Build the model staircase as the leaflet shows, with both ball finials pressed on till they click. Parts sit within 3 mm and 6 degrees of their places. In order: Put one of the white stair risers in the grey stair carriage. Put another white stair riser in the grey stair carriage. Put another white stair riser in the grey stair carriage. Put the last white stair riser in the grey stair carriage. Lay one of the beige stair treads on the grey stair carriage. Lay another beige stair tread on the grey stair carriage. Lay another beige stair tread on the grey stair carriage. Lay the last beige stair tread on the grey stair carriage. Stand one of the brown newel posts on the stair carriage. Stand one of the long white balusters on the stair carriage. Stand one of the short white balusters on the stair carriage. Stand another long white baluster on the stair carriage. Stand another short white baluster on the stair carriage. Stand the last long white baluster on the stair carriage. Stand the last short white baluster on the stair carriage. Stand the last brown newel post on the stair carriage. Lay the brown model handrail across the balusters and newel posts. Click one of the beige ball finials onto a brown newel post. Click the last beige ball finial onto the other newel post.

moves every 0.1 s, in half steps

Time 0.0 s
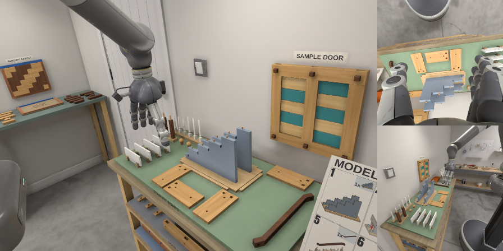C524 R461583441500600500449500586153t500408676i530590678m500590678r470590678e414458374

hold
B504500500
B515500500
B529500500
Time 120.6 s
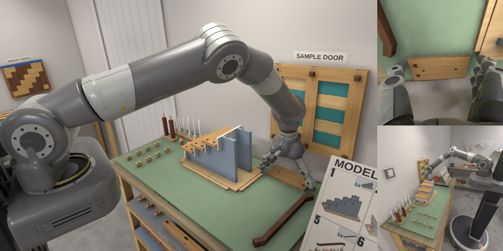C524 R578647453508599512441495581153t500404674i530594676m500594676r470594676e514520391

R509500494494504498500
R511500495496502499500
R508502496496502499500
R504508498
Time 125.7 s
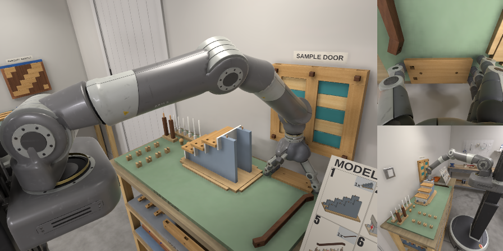C524 R582651451506600507437499578153t500405674i530593676m500585678r470586678e514527394

Rm500494501r500501500
Rm500494501
Rt500507503i500497501m500498501r500498501
Rt500513505i500494502m500495501r500493501
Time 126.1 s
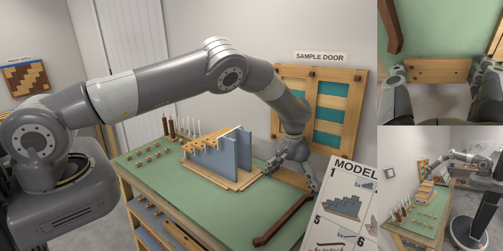C524 R582651451506600507437499578153t500405675i530594676m500583678r470586679e514527394

Rt500520507i500490504m500491503r500490502
Rt500520507m500489503r500491502
hold
Rt500518506
Rr500491503
Rm500489503
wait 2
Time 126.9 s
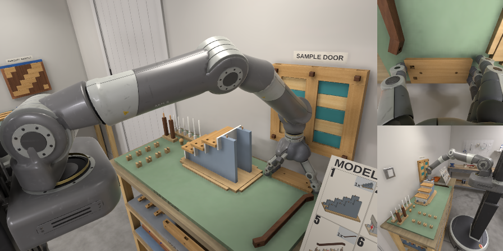C524 R582651451506600507437499578152t500407676i530591677m500583678r470584679e514527394

R497504500
R497502500
R498502499
R500500497t500517506i500495502m500488503r500489503
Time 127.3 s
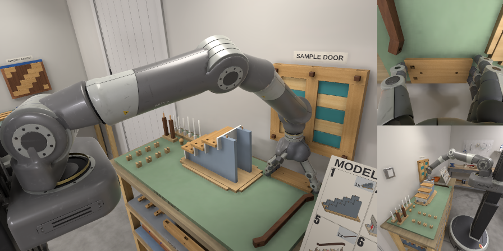C524 R582651451506600507437498578152t500408676i530589679m500583678r470585679e514527394

R498498499
R498496499i500498501m500487503r500488503
hold
R496492495i500500499
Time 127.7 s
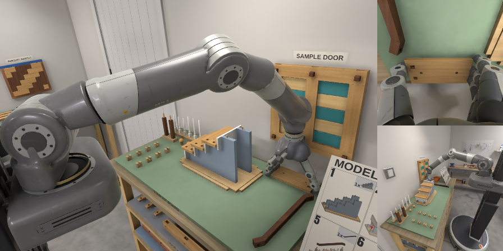C524 R581650450506600507437498578152t500408676i530587680m500583678r470585679e514526393

R492484491t500516506i500496501r500489503
R488466489
R484448488
R484426488
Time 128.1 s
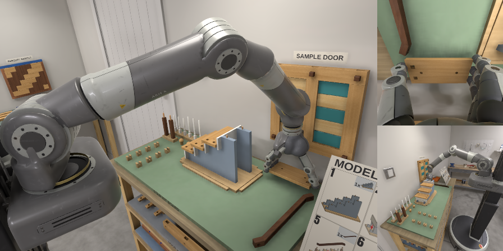C524 R578641448506600507437498578152t500408676i530584680m500583678r470585679e513518390

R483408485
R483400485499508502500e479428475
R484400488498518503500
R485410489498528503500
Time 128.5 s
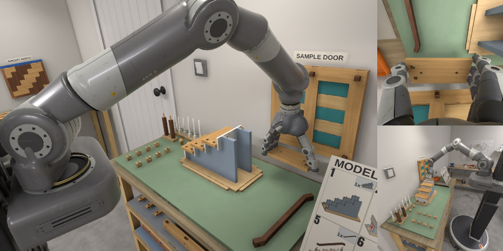C524 R575620445506600506445498583152t500408676i530584680m500583678r470585679e508501385

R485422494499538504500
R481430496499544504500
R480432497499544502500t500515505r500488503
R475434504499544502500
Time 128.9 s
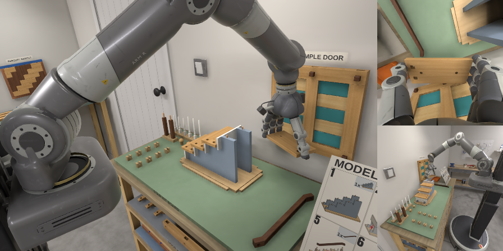C524 R571604444507600504475498597147t500411677i530584680m500581679r470582679e500489386

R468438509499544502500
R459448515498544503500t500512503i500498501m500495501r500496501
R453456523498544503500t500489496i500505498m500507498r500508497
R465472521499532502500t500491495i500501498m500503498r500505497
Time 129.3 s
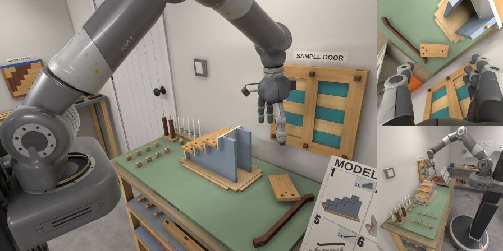C524 R562593448506600501509499600132t500419680i530585680m500574680r470577680e492479389

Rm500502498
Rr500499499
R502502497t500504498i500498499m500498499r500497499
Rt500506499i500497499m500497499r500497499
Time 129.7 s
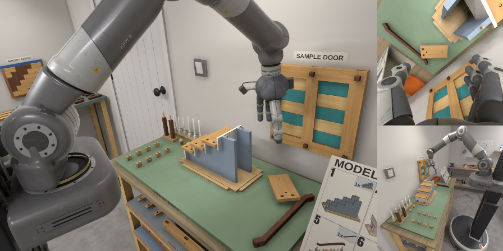C524 R561592448506600500511499599133t500417676i530582679m500573678r470576678e490478390

Rt500506499i500497499m500496499r500496499
R500500500t500504500i500496500m500495500r500495500
Rt500504500i500495500m500495500r500494500
Rt500494500i500504500m500508501r500507501
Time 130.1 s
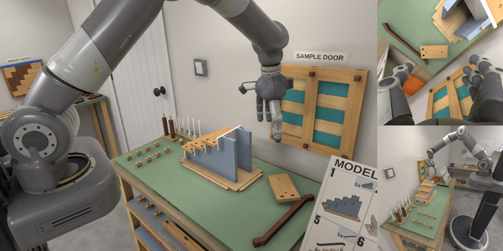C524 R561592448506600500511499599122t500422676i530577678m500568678r470571678e490478390

Rt500486500i500513500m500519501r500519500
Rt500478495i500522494m500526496r500528494
Rt500477490i500519491m500524491r500523491
Rt500477485i500526484m500529484r500526485
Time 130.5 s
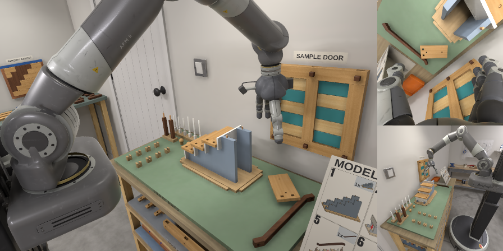C524 R561592448506600500511499599153t500400671i530600672m500597673r470600672e490478390

Rt500482486i500521486m500524486r500522486
Rt500484488i500515490m500517489
Rt500491493
Rt500493494
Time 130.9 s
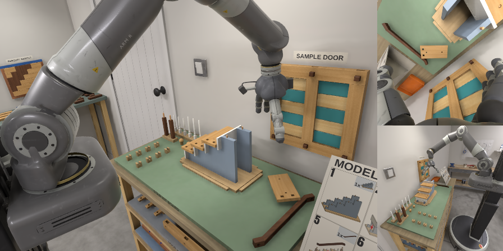C524 R561592448506600501511499599153t500383658i530617661m500617661r470618660e490478390

R500494500t500508507i500492505m500493505r500493504
R500478500t500511510i500487509m500487509r500487508
R497470498t500512510i500488508r500488508
R491484496t500514510i500490507m500492505r500490507
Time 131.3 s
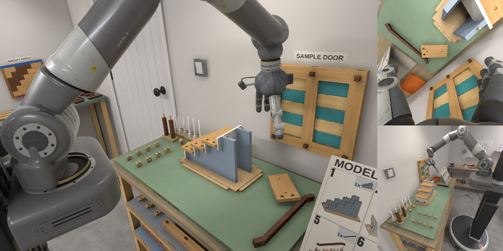C524 R560588448506600501511499599153t500392666i530606668m500606669r470607668e489476389

R489510487t500513509i500487509m500488508r500487509
R493542470499502502500t500506504i500494504m500494504
R498566452498502503500t500506504i500493504m500494504r500494504
R506582438498502503500t500504502i500497501m500499501r500499500
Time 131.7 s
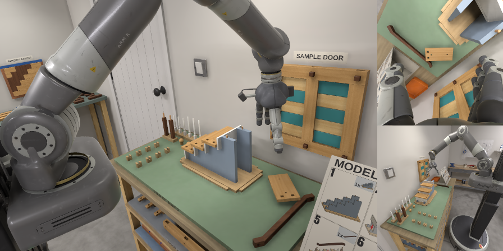C524 R559599440504600499512500599153t500401673i530597674m500598674r470596675e490477387

R513590438498502503500t500507503i500496502m500497501r500499500
R516598457498500503500t500501500i500498501m500496502r500498501
R521602485498500503500
R523604517496502502500t500498499
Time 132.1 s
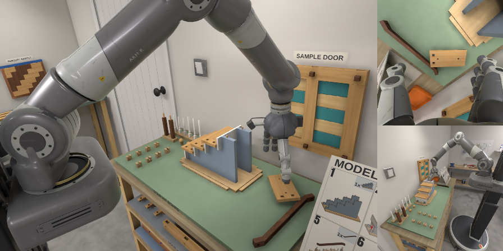C524 R563621432501600497513503599153t500404674i530594676m500595676r470595676e500488387

R520602537496502502500
R518592543498502503500
R515574533
R508552516
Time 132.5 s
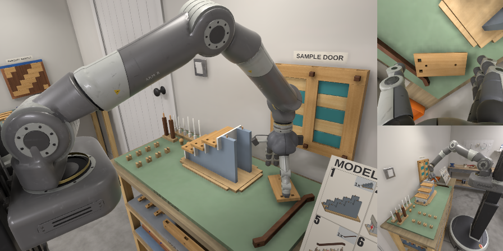C524 R567640440498600495514505599153t500404674i530594676m500594676r470595676e508507396

R502532504500500497500
R500516500
R500510500
hold
